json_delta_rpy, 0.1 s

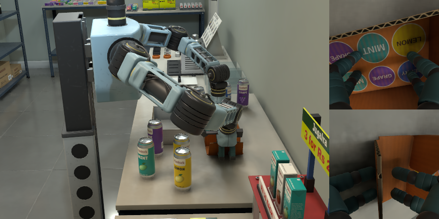R 395 -122 13, 6 46 -89, 12 88 46, 19, tips 19 -18 109, 19 18 109, -19 18 109, -19 -18 109. L 430 103 17, 0 0 -100, 37 93 0, 71, tips 19 44 131, 19 -44 132, -19 -48 131, -19 49 131. Base. Camera 24 -1410 699, 12 92 -36, 99 -14 -3

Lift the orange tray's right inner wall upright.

{"right": {"position": {"x": -0.1, "y": 1.2, "z": 1.7}}, "left": {"position": {"x": 0.4, "y": 0.2, "z": -0.3}, "grip": 0.69, "thumb": {"thumb_x": -0.1, "thumb_y": 1.4, "thumb_z": -0.2}}}
